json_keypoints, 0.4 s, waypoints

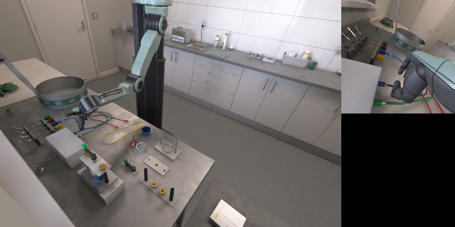R 366 -549 74, -3 -21 -98, -96 -27 9, 12, tips 22 34 128, 23 78 130, 8 53 89, -13 49 80. Base. Camera 1232 -342 745, -74 32 -59, 35 94 7
{"arm": {"points": [369.2, -522.9, 191.4, 381.0, -544.1, 72.7, 350.0, -552.9, 75.6], "thumb": [22.1, 33.9, 128.3], "index": [23.4, 78.2, 130.1], "middle": [8.4, 52.5, 88.9], "ring": [-13.3, 48.7, 79.7]}, "base": [0.0, 0.0, 0.000]}

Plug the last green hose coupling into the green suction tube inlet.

{"arm": {"points": [200.2, -518.2, 175.4, 216.7, -563.4, 64.3, 184.5, -559.6, 62.7], "index": [23.4, 78.1, 130.1], "middle": [8.4, 52.6, 89.1], "ring": [-13.3, 48.7, 79.8]}}
